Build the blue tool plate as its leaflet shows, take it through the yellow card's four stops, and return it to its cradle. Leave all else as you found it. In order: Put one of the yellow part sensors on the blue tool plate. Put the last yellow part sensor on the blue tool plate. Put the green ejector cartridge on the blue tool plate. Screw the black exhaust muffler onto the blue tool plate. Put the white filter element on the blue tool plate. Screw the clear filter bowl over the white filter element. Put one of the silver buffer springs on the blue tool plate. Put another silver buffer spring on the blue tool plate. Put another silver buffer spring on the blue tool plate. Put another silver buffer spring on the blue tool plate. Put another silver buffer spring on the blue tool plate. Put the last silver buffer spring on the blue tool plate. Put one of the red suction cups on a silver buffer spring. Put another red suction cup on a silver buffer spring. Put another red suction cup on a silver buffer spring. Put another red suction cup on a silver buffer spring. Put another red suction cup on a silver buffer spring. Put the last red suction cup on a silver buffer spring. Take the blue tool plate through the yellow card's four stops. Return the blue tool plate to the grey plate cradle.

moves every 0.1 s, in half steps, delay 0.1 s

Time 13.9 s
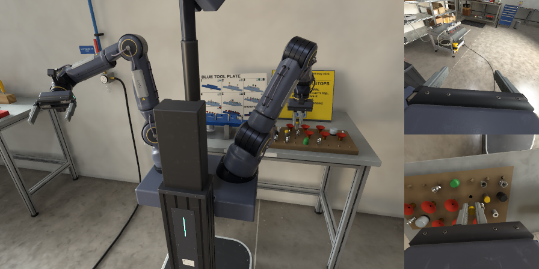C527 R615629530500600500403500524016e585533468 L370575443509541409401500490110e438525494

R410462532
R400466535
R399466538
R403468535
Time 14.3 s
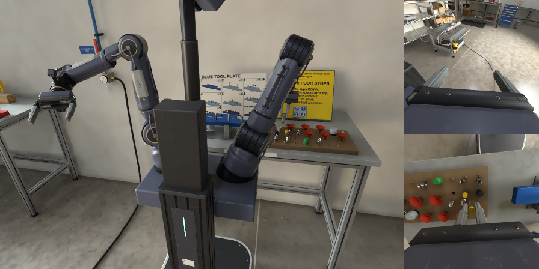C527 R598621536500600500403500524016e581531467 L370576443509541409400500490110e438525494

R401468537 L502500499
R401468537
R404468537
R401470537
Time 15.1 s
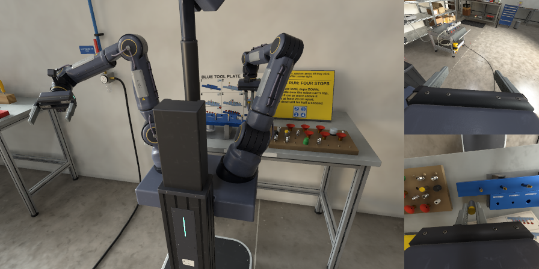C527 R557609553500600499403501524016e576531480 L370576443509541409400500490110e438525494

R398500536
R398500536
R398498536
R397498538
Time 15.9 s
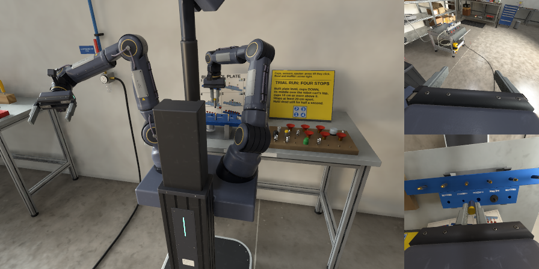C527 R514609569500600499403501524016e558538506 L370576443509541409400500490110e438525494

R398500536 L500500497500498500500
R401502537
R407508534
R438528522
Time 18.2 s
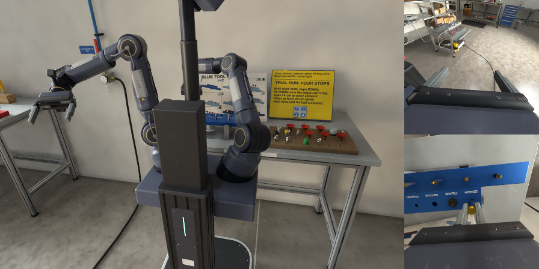C527 R485622580500600500403500524016e536552522 L370576443510541409401500489110e438525494

R503522497
R503518497
R503516497
R503520497
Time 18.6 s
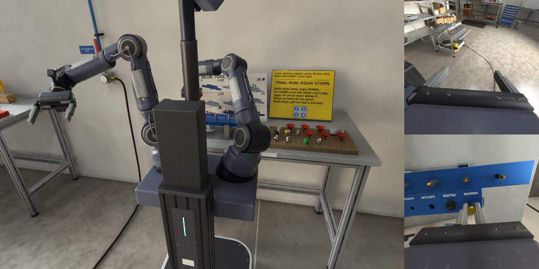C527 R485625581500600500403500524016e536553523 L370576443510541409401500489110e437525494

R503522497
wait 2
R503514497
R503508497
R503502497
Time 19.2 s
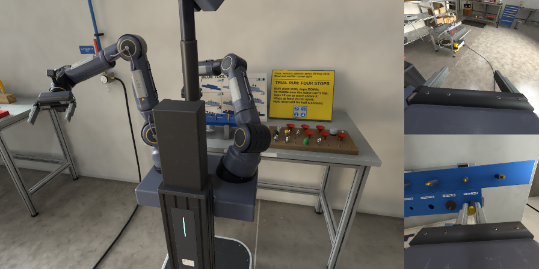C527 R485626581500600500403500524016e536553523 L370576443510541409401500489110e437525494

R503496497
hold
hold
R503496497500500500510
hold
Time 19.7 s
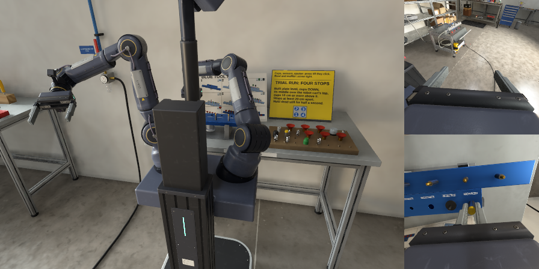C527 R485626581500600500403500524016e536553523 L370576443510541409401500489110e438525494

hold
hold
R502496496
R500490497
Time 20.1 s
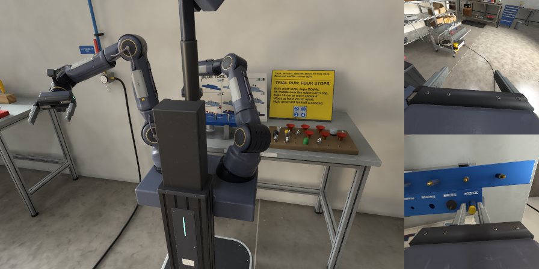C527 R485625581500600500403500524026e536553523 L370576443510541409401500489110e438525494

R500482497
R500472497
R506468495500500500503
R530470486
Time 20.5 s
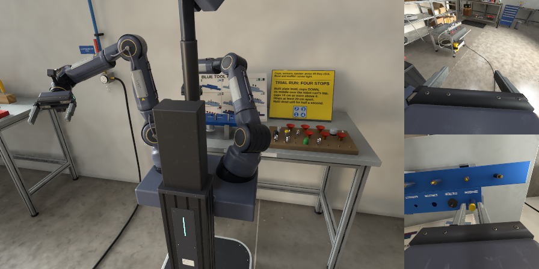C527 R485621581500600500403500524026e536552522 L370576443510541409401500489110e438525494

R559478475
R587486465
R601494459
R604498457
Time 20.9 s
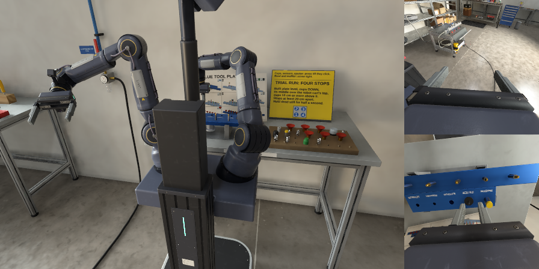C527 R498617575500600500403500524029e545546517 L370576443510541409401500489110e438525494

R607498454
R606498455
R607498457e570476443
R604498457e563480441
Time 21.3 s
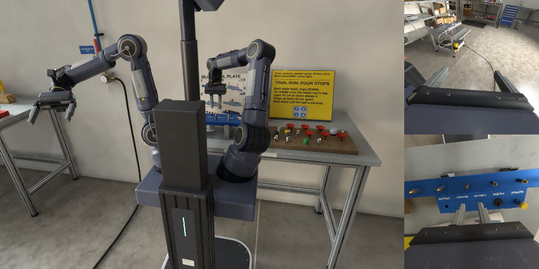C527 R520617566500600500403500524029e560538505 L370576443510541409401500489110e437525494

R604498457e555482437
R608498456
R607500457
R606500455
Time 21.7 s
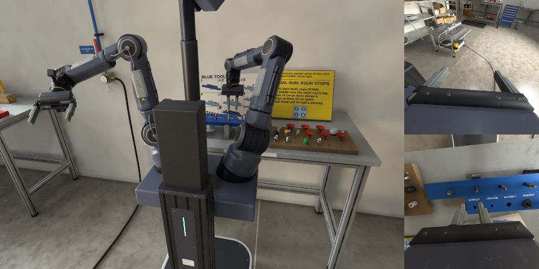C527 R542617558500600500403500524029e572534492 L370576443510541409401500489110e437525494

R604500457
R604504457
R604512457
R601520459
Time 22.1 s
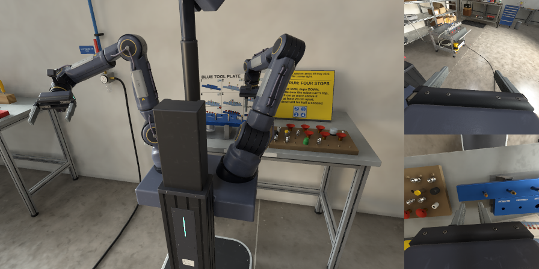C527 R564618549499600500403499524029e579532479 L370576443510541409401500489110e437525494

R601524459
R604526457
R604526457
R601528459
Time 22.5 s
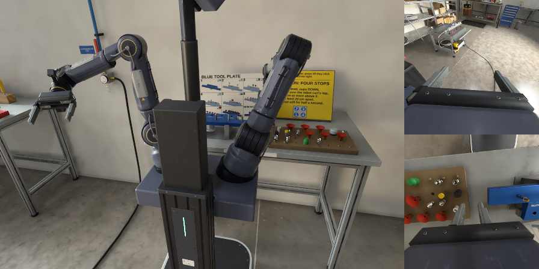C527 R585623540499600500403499524029e581531470 L370576443510541409401500489110e437525494

R597528460
R582528467
R558528476
R530528486
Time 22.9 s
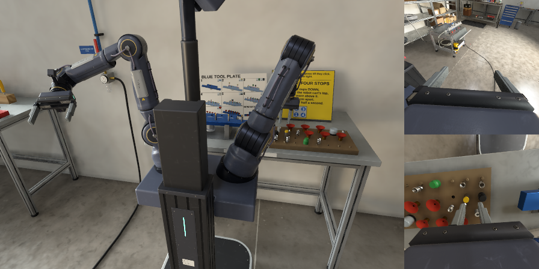C527 R603629533499600500403499524029e583532468 L370576443510541409401500489110e437525494

R509524495
R500516497
R500508500
hold
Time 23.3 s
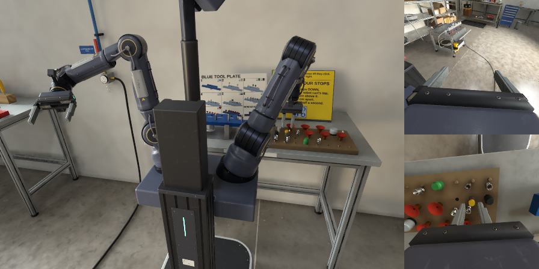C527 R606634532500600500403500524029e585533470 L370576443510541409401500489110e437525494

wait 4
R499500498
R497500500
hold
hold
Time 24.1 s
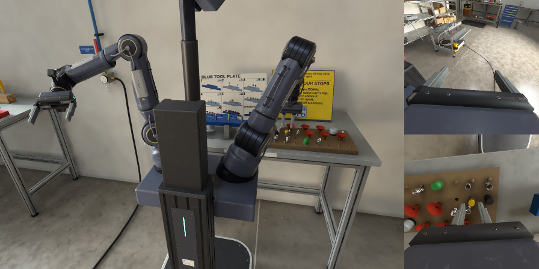C527 R605634532500600500403500524029e585533470 L370576443510541409401500489110e437525494

hold
R500510500
R500522500
R502536499
R500544497
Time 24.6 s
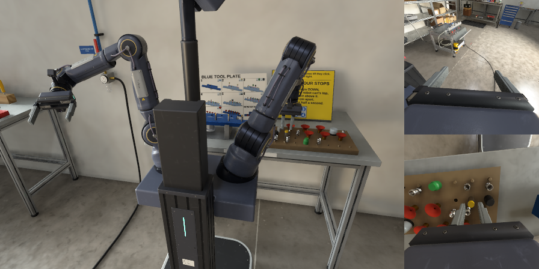C527 R605637533500600500403500524029e585534471 L370576443510541409401500489110e437525494

R499536498
R500522500
R500510500
hold
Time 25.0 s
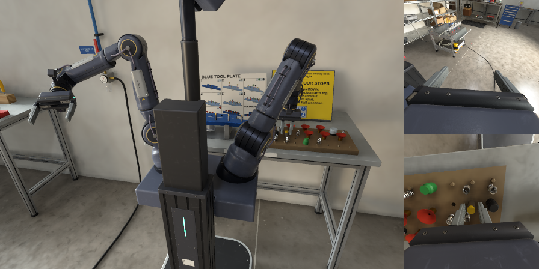C527 R605644533500600500403500524029e588535475 L370576443510541409401500489110e437525494

hold
R500498497502500499470
hold
R499500498
hold
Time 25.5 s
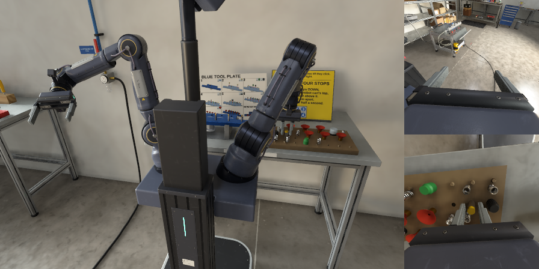C527 R606644532500600500403500524023e588535475 L370576443510541409401500489110e437525494

hold
hold
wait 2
R499480498
R499460498
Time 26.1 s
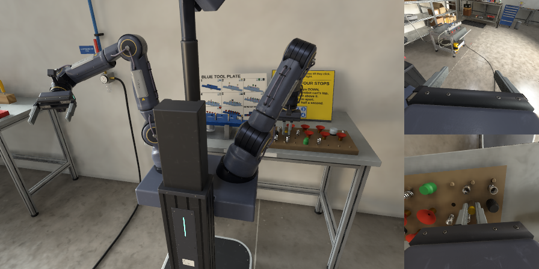C527 R605644532500600500403500524016e587535475 L370576443510541409401500489110e437525494

R500436500
R498424501
R479426509
R455440521
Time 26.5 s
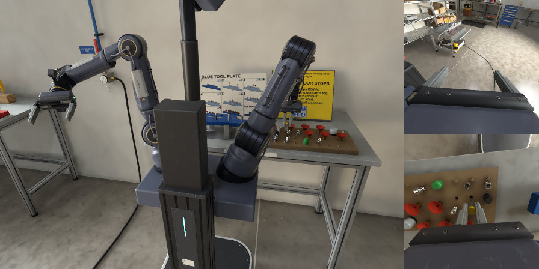C527 R605631533500600501403500524016e584533469 L370576443510541409401500489110e437525494

R431450536
R416456545
R409458546
R407460547
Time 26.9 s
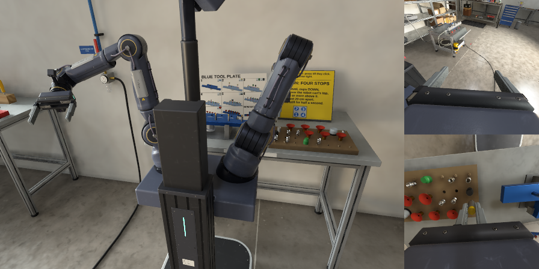C527 R590620541501600500403501524016e581531468 L370576443510541409401500489110e437525494

R407458547
R407460547
R407466547
R404472550
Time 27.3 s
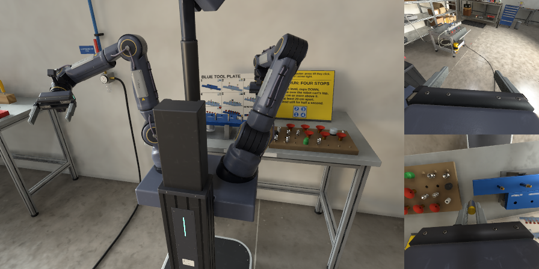C527 R571612551501600500403501525016e579531475 L370576443510541409401500489110e437525494

R401484550
R401494550
R401502550e476518571
R407508547
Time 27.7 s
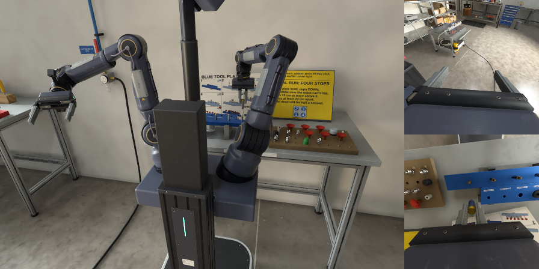C527 R550609561501600500403501525016e575533487 L370576443510541409401500489110e437525494

R440528531
R473546511
R496546501
R502532499
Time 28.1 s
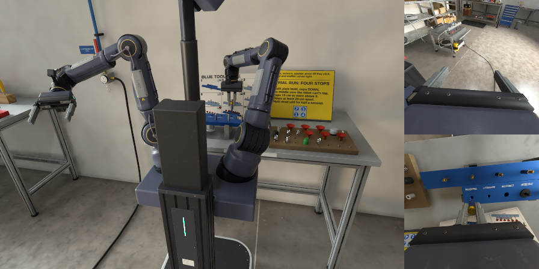C527 R539616567501600500403501524016e571537498 L370576443510541409401500489110e437525494

R502516499
R502508496
hold
R502500499
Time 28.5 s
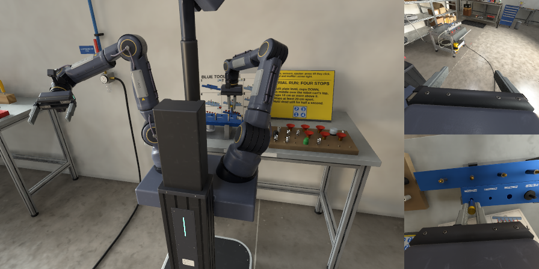C527 R539620567500600500403500524016e571537500 L370576443510541409401500489110e437525494

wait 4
R502498496
hold
hold
hold
R500506497
R500512497
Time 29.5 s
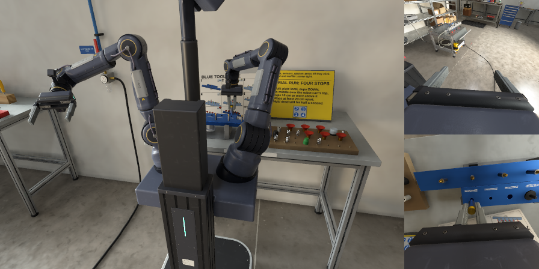C527 R539620567500600500403500524016e571537499 L370576443510541409401500489110e437525494

R503520497
R503522497
R500522497
R502522499
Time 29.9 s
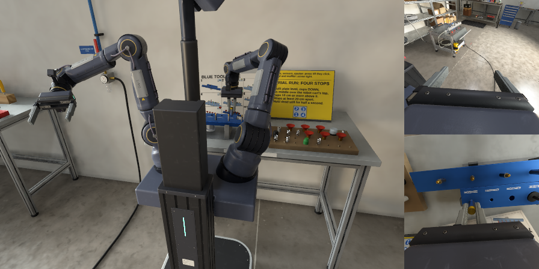C527 R539623567500600500403500524016e571538501 L370576443510541409401500489110e437525494

R502518499
R503516497
R502518496
R503522497
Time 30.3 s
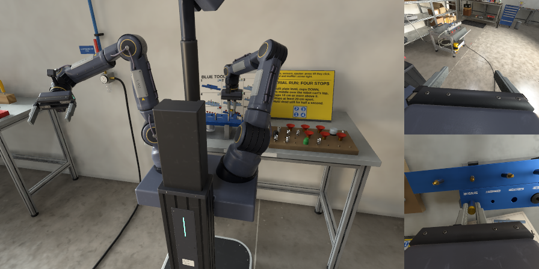C527 R539626567500600501403500524016e571538502 L370576443510541409401500489110e437525494

hold
hold
R502516496
R502508496
R502502496
